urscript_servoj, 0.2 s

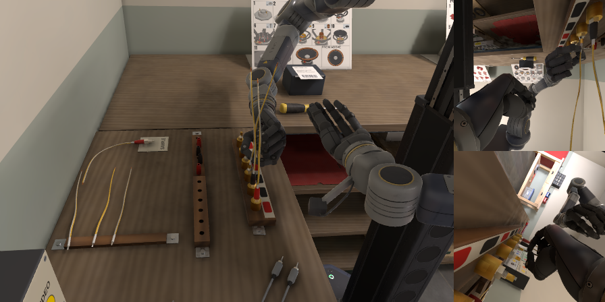R joints 84 61 -139 113 -35 24 -17, 317 -33 73, 72 63 -30, -67 74 -5, 0, tips 15 41 106, 19 54 109, 7 45 63, -10 43 56, -22 42 51. L joints -42 -46 20 127 106 -65 119, 201 -13 196, 34 -82 46, 48 57 66, 0, tips 15 -41 123, 22 -51 126, 4 -50 125, -12 -51 122, -27 -53 109. Torso joints 629. Base. Camera 466 542 493, -14 -82 -56, -99 15 3
servoj([1.4581, 1.0636, -2.4316, 1.9777, -0.6040, 0.4274, -0.2966]) # right
rq_move(255) # right
set_thumb([0.015, 0.041, 0.106]) # right
set_index([0.019, 0.054, 0.109]) # right
set_middle([0.007, 0.045, 0.063]) # right
set_ring([-0.010, 0.043, 0.056]) # right
set_little([-0.022, 0.042, 0.051]) # right
servoj([-0.7285, -0.7978, 0.3460, 2.2108, 1.8420, -1.1404, 2.0762]) # left
rq_move(255) # left
set_thumb([0.015, -0.041, 0.123]) # left
set_index([0.022, -0.051, 0.126]) # left
set_middle([0.004, -0.050, 0.125]) # left
set_ring([-0.012, -0.051, 0.122]) # left
set_little([-0.027, -0.053, 0.109]) # left
set_torso([0.629])
set_base([0.000, 0.000, 0.0000])

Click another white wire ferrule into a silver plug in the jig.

servoj([1.4579, 1.0623, -2.4318, 1.9741, -0.6048, 0.4276, -0.2973]) # right
set_thumb([0.021, 0.062, 0.090]) # right
set_index([0.024, 0.033, 0.092]) # right
set_middle([0.007, 0.044, 0.063]) # right
set_little([-0.022, 0.042, 0.050]) # right
servoj([-0.7290, -0.7969, 0.3466, 2.2115, 1.8414, -1.1402, 2.0781]) # left
set_thumb([0.015, -0.044, 0.123]) # left
set_index([0.021, -0.048, 0.125]) # left
set_middle([0.005, -0.049, 0.124]) # left
set_base([0.000, 0.000, -0.0001])
